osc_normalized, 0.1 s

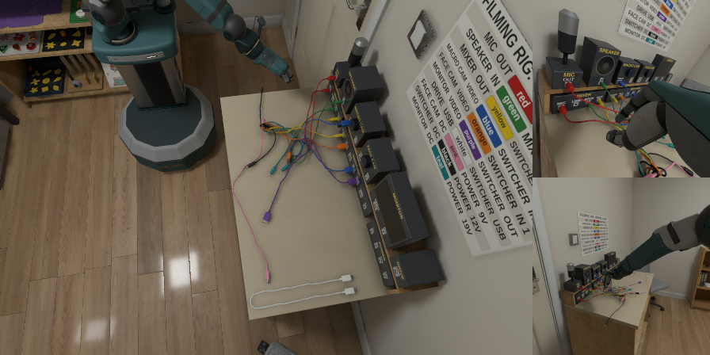R 396 577 158, -7 41 -91, 81 56 19, 8, tips 15 30 125, 15 64 126, 6 43 74. Base. Camera 1084 372 996, -37 9 -92, 15 99 4

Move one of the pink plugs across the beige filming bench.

[0.049, -0.073, -0.029, -0.128, -0.175, 0.154, 0.82, 0.000, 0.000, 0.000, 0.000, 0.000, 0.000, 0.000, 0.000, 0.000, 0.000, 0.000, 0.000]
